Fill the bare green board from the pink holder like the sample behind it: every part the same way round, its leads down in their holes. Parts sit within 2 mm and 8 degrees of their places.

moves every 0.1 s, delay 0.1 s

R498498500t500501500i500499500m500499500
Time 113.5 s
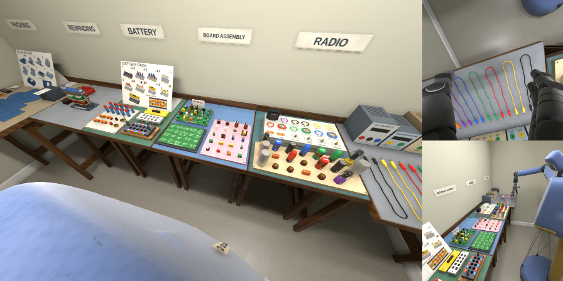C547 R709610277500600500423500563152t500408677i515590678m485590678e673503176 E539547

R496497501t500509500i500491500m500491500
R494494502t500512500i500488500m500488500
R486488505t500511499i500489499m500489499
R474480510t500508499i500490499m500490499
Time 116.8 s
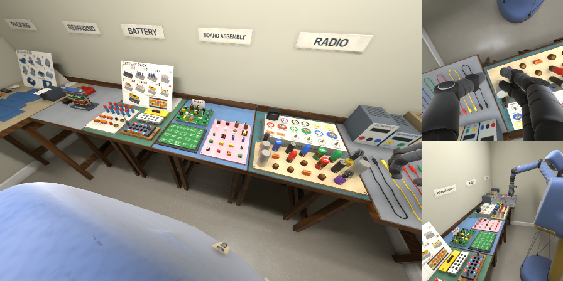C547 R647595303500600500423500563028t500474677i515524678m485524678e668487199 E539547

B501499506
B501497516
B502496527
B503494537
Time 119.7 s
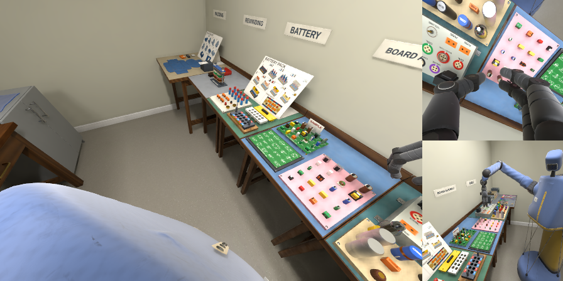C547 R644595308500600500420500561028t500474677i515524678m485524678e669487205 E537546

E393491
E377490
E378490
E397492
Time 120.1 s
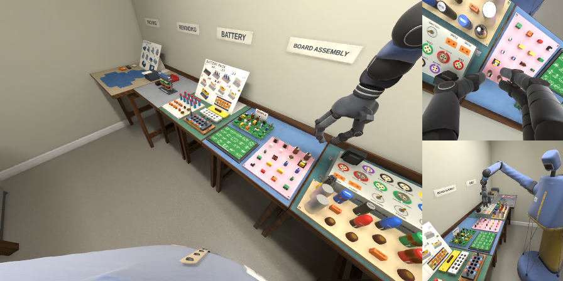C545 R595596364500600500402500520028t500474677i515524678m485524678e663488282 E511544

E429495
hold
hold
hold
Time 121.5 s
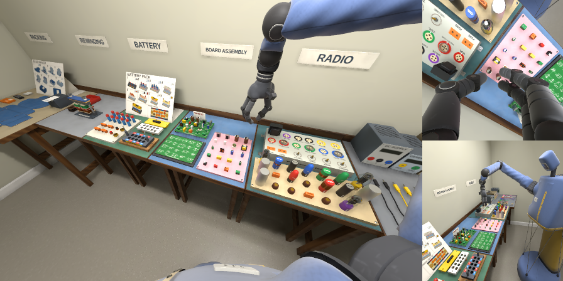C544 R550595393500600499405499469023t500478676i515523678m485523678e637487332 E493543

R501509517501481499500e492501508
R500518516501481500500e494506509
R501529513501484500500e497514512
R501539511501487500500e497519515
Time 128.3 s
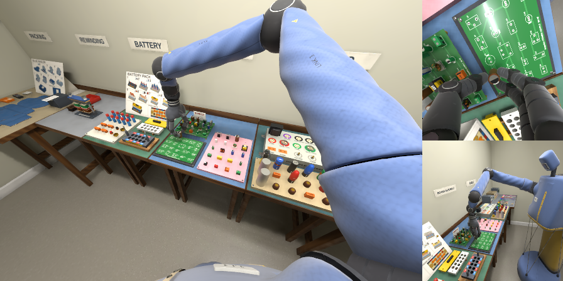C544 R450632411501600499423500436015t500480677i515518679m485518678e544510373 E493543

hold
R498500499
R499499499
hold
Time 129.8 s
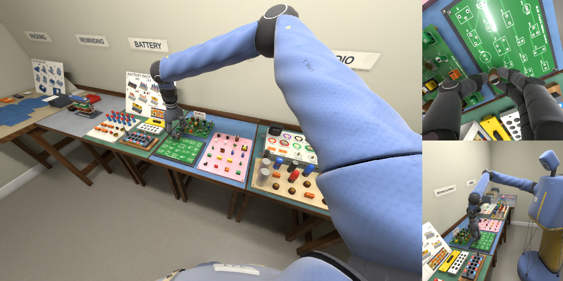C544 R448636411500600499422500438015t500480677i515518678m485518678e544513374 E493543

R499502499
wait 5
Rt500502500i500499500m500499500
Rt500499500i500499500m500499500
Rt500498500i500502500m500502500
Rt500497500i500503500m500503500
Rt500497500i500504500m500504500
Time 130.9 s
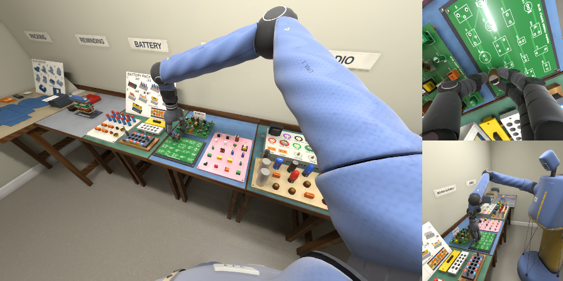C544 R448637411500600499422500438019t500478677i515520679m485519678e544514375 E493543

hold
Rm500502500
hold
R500496499
R500491499
R501486497
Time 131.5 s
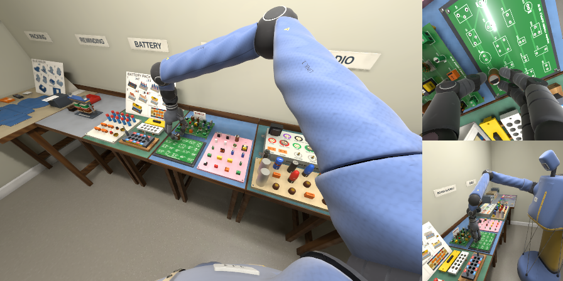C544 R449636411500600499422500438024t500476677i515523679m485522678e544513374 E493543

R505482495500499500500
R517483489500496500500e517486496
R533489480500493500500
R545495472500491500500
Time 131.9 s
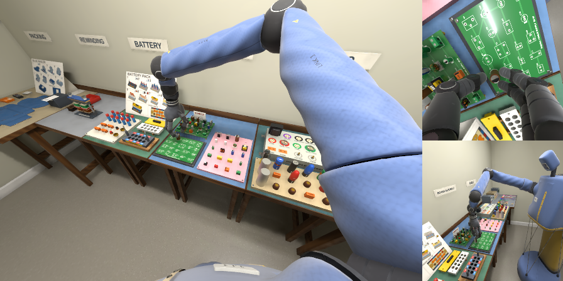C544 R454630408500600500424500435024t500476677i515523679m485522678e554506372 E493543

R551498468499489500500
R554501466499488499500e552493493
R555502466499488499500e552492490
R554503465499488499500e553495489
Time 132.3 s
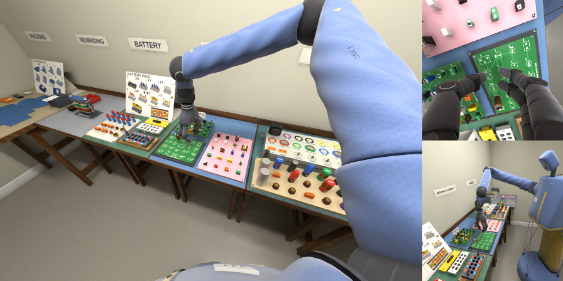C544 R477630394500600500436500423024t500476677i515523679m485522678e577502369 E493543

R555504465499488500500e554499487
R554505467499488500500e553500485
R554506467499488499500
R549505469499489499500
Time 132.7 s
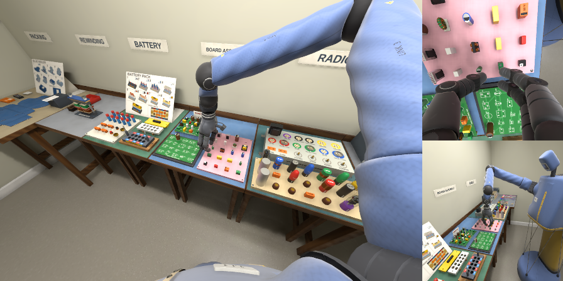C544 R501632380500600500451500413024t500476677i515523679m485522678e601501362 E493543

R544504472499490499500
R534503478499492499500e533503486
R523503485500495499500e523502490
R513502491500497499500e513502494
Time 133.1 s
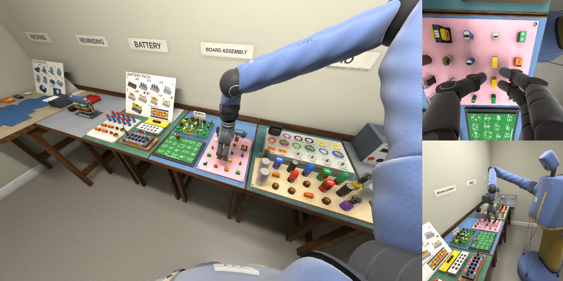C544 R518634369500600500464500407024t500476677i515523679m485522678e615503356 E493543

R505501495
R501500498
hold
hold
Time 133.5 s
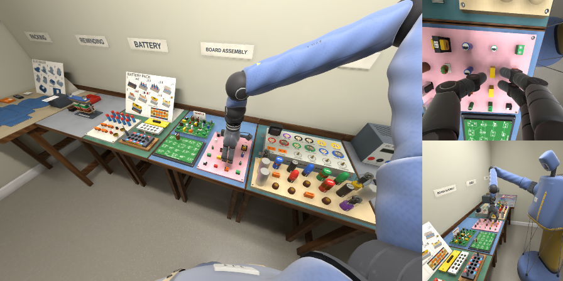C544 R521635367501600500465500406024t500476677i515523679m485522678e617503355 E493543

hold
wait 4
R500504499t500503499i500497499m500498499
R501508498500499501500t500504499i500496499m500497499
R501511498t500502499i500498499m500499499
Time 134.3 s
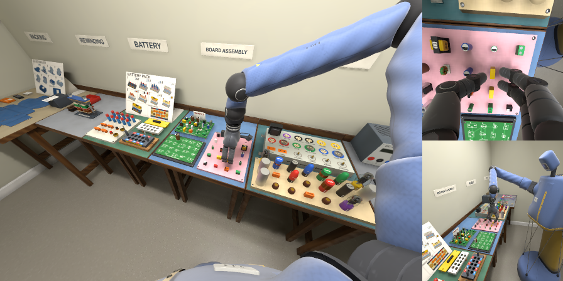C544 R521637367500600500466500406020t500478676i515521678m485521678e617504356 E493543

R500512499t500502499i500498499m500498499
R499509499t500500501i500499500m500499500
R499503499t500501500i500499500
Rt500501500i500499500
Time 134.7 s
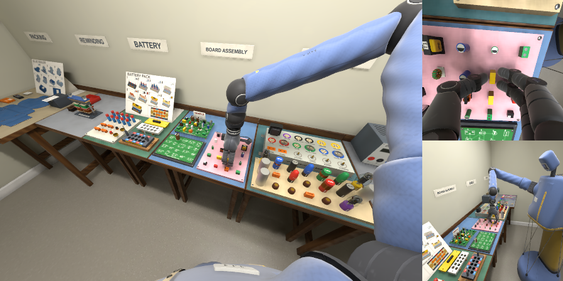C544 R521641367500600500466500406017t500479676i515519678m485519677e617507357 E493543

R500499499t500500501i500500501
Rt500499501m500500501
R499499499t500499500
hold
hold
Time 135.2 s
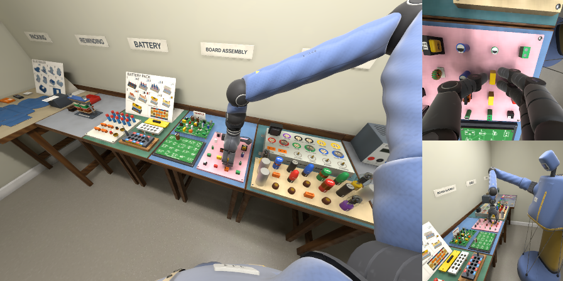C544 R522641367500600500466500406018t500479676i515519679m485520678e617507357 E493543

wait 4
Rt500504501i500494500m500494500
hold
R500499499t500505500i500494500m500494500
Rt500506499i500494499m500494499
Rt500503499i500498499m500498499
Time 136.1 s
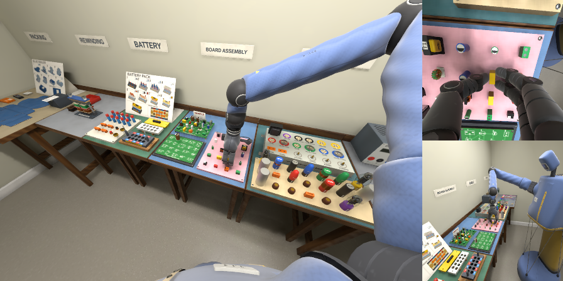C544 R522641367500600500466500406009t500483677i515514679m485514679e617507357 E493543

Rt500504498i500497498m500497498
R499493499
R498483499m500497499e501490495
R491476500500496500500e495484496
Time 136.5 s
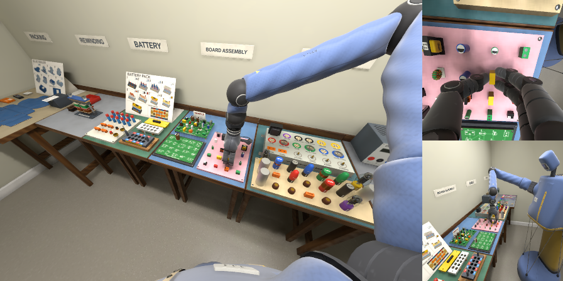C544 R522640367500600500466500406008t500483677i515514678m485514678e618505355 E493543

R479475502500490500500
R464481505500482499500
R450491508500475499500e453492518
R442498509500471500500e446494519
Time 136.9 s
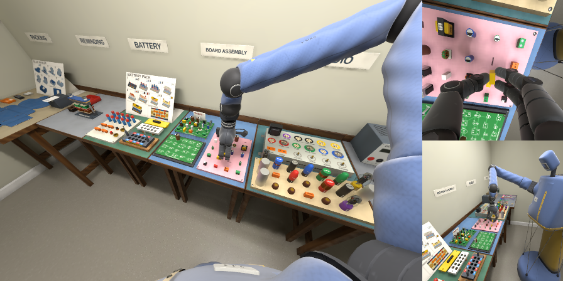C544 R510631369500600500486500401008t500483677i515514678m485514678e603499360 E493543

R440500510500469501500e444496517
R440500509500468501500e443497515
R440501509501468501500e443499513
R441503509501469501500e443501510
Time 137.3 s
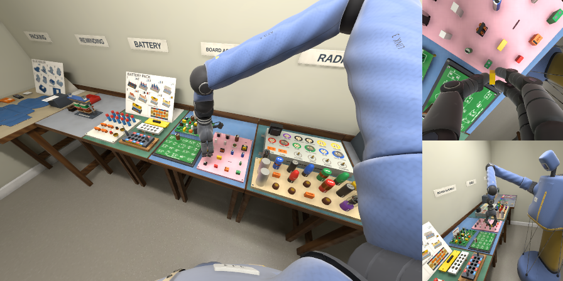C544 R485632374501600499533499405008t500483677i515514678m485514678e577496366 E493543

R440504510501469501500
R441504510501469501500
R442504509501469501500e443502502
R445504509501471501500e445501499
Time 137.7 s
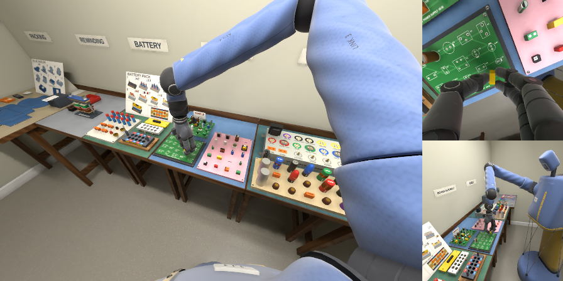C544 R459634379500600500573499431008t500483677i515514678m485514678e551496369 E493543

R452503508501475501500
R463502506501481501500
R474501504501486501500
R485501502501492501500
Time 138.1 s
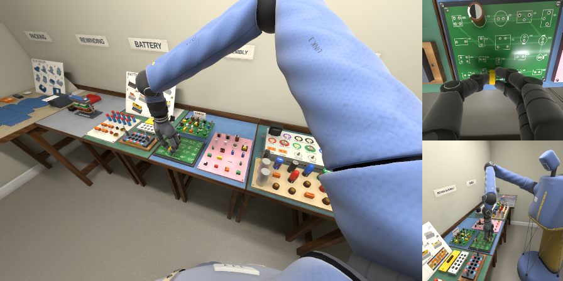C544 R440636382500600500592500460008t500483677i515514678m485514678e534497367 E493543

R493501500500496500500
R498500500500499500500
hold
hold
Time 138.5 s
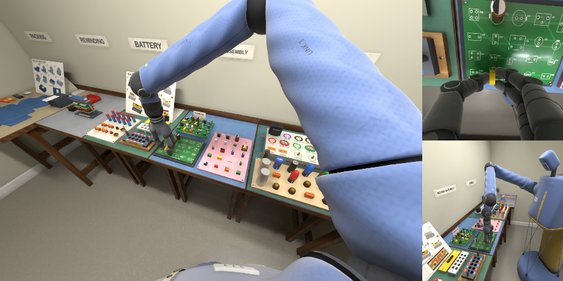C544 R437636383500600500594500466008t500483677i515514678m485514678e532497367 E493543

R499499498
hold
hold
hold
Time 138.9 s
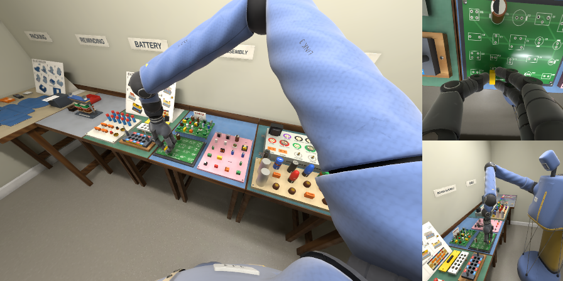C544 R437636383500600500594500465008t500483677i515514678m485514678e532497367 E493543

hold
R500500499499501500500
R500502499498502500500
R500504500498502499500
R499506500499502499500
R499507499
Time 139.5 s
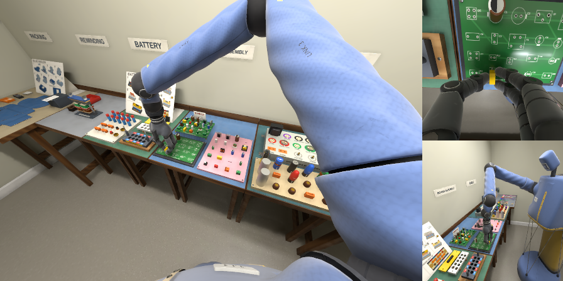C544 R437638383501600497593498463008t500483677i515514678m485514678e532500368 E493543

R499506499
R500504499
R500502499
hold
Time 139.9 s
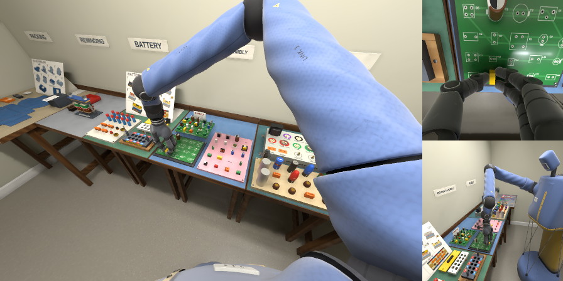C544 R437641383501600497593498462008t500483677i515514678m485514678e532501369 E493543

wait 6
R499500498
hold
hold
R500500499
hold
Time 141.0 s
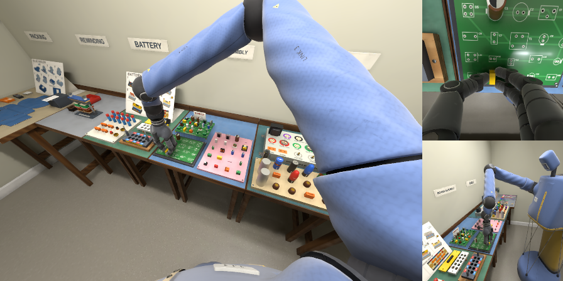C544 R437641383501600498593499462008t500483677i515514678m485514678e532501369 E493543

Rt500502500i500498500
Rt500501500i500499500m500499500
Rt500499500i500501500m500501500
Rt500498500i500502500m500502500
Rt500496500i500504500m500504500
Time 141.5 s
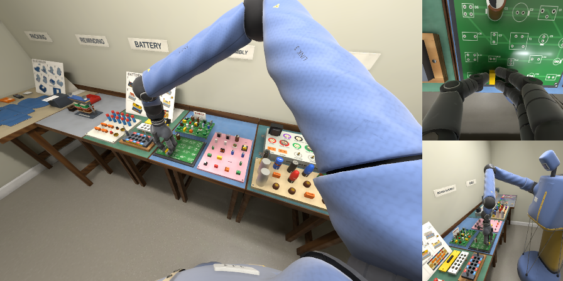C544 R437641383501600498593499462010t500482677i515515678m485515678e532501369 E493543

Rm500504500
R499500499t500496500i500503500
hold
R499499499t500497501i500502500
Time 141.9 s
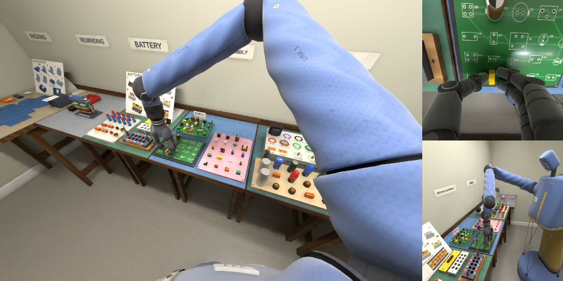C544 R437641383501600498593499462016t500480676i515517678m485519678e532502369 E493543

R499492499t500497501
R500485499500501500500
R504481498500504500500t500501500
R512482497500509500500e516491498
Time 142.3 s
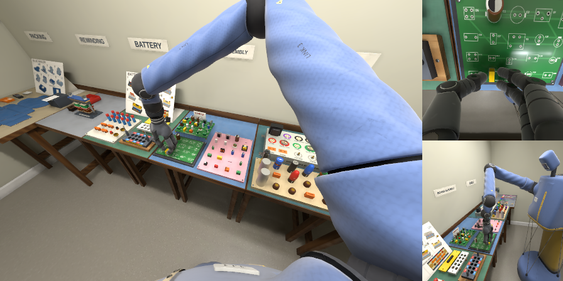C544 R439636383501600498592499460019t500477677i515519678m485519678e534499368 E493543

R529489496500522500500e533498503
R546496495500536500500e551507508
R559500494501545500500e563510508
R564501493501548499500
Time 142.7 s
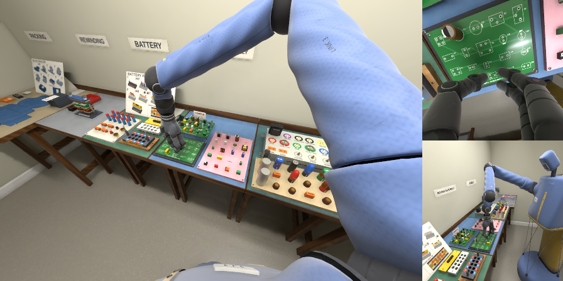C544 R457633381499600499562500422018t500479677i515519678m485519678e555499370 E493543

R565502492500550499500
R562502493500548499500e563514498
R556502494500543498500e554510495
R546502494499537498500e544509494
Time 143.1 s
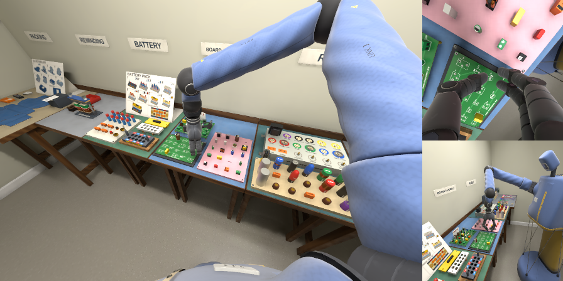C544 R484635378499600501496500400018t500479677i515519678m485519678e582504368 E493543

R533502495499527499500e532508495
R522502497500518499500
R510501499500509499500
R503501498500503499500
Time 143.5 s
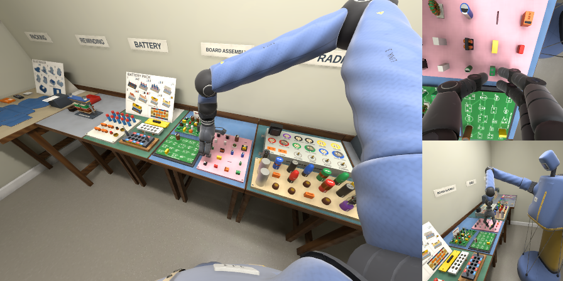C544 R494636377499600500466500406018t500479677i515519678m485519678e593506367 E493543

R500499499500501499500
R500499499
hold
hold
hold
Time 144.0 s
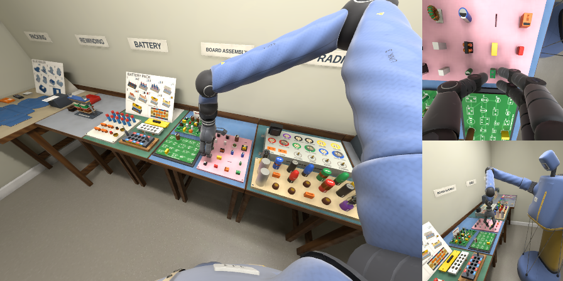C544 R495636377500600500465500406018t500479677i515519678m485519678e593506367 E493543

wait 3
R499502499
R500507498
R500510498
R500510499
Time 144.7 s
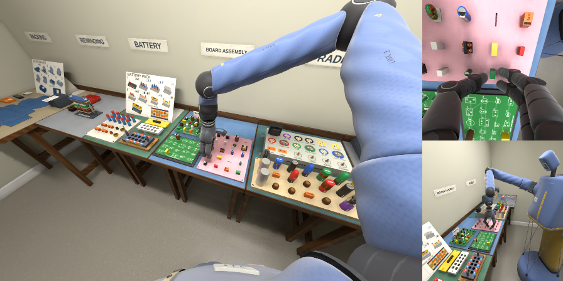C544 R495639377500600500465500406018t500479677i515519678m485519678e593508368 E493543

R499506499
R499503499
hold
hold
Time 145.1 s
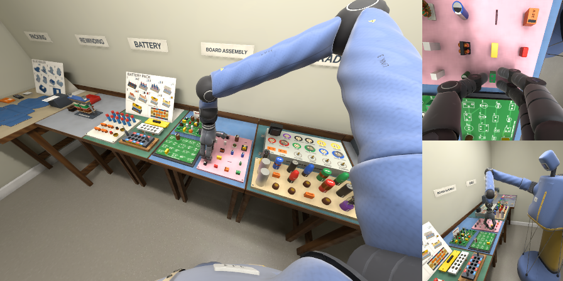C544 R495642377500600500465500406018t500479677i515519678m485519678e592510368 E493543

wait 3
Rt500505500i500495500m500494500
hold
Rt500505500i500495500m500494500
Ri500495500m500494500
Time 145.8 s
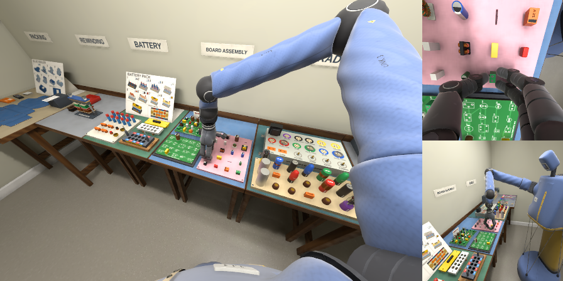C544 R495642377500600500465500406010t500483677i515516678m485515679e592510368 E493543

Rt500502499i500498499m500498499
Rt500504498i500498499m500497498
R499496499m500498498
R498491499
